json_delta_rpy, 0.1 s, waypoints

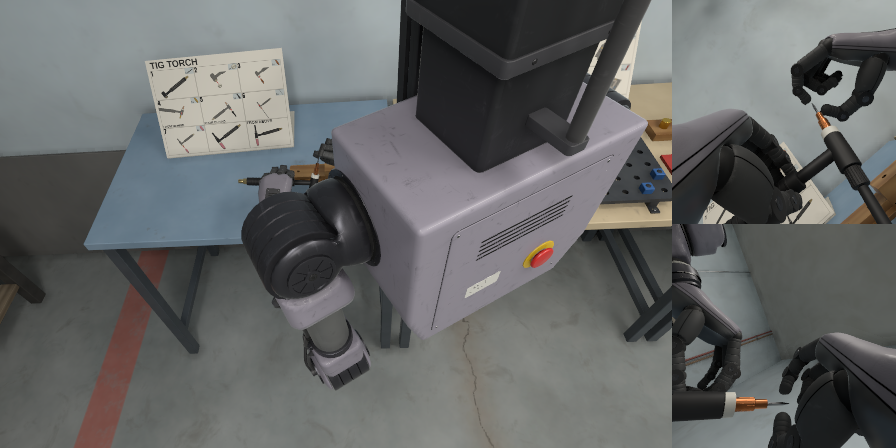R 525 -8 1051, 78 61 -13, -18 42 89, 9, tips 15 30 108, 22 63 109, 5 44 74, -11 40 66, -27 38 60. L 527 81 999, 73 -41 -56, -43 37 -83, 14, tips 15 -31 124, 22 -60 125, 5 -60 125, -12 -59 122, -30 -55 109. Base. Camera -263 293 1803, 58 -24 -78, -46 -88 -7

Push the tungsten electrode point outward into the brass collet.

{"right": {"position": {"x": -11.9, "y": -9.8, "z": 2.5}, "rotation": {"roll": -0.1, "pitch": -0.2, "yaw": -0.2}, "grip": 0.08, "thumb": {"thumb_x": 0.1, "thumb_y": 0.1, "thumb_z": 0.0}, "index": {"index_x": 0.2, "index_y": 0.1, "index_z": 0.0}, "middle": {"middle_x": 0.0, "middle_y": 0.0, "middle_z": 0.1}, "ring": {"ring_x": -0.2, "ring_y": 0.0, "ring_z": 0.1}, "little": {"little_x": 0.0, "little_y": 0.0, "little_z": 0.1}}, "left": {"position": {"x": 0.0, "y": 0.1, "z": 0.7}, "rotation": {"roll": 0.4, "pitch": 0.3, "yaw": 0.2}, "grip": 0.00, "thumb": {"thumb_x": 5.0, "thumb_y": -38.0, "thumb_z": -19.0}, "index": {"index_x": -2.0, "index_y": 22.7, "index_z": -10.0}, "middle": {"middle_x": 0.0, "middle_y": 11.7, "middle_z": -6.0}, "ring": {"ring_x": -1.0, "ring_y": 3.9, "ring_z": -1.2}, "little": {"little_x": -0.4, "little_y": 0.2, "little_z": 0.0}}, "base": {"forward": -0.1, "left": 0.2, "turn_left": 0.0}}
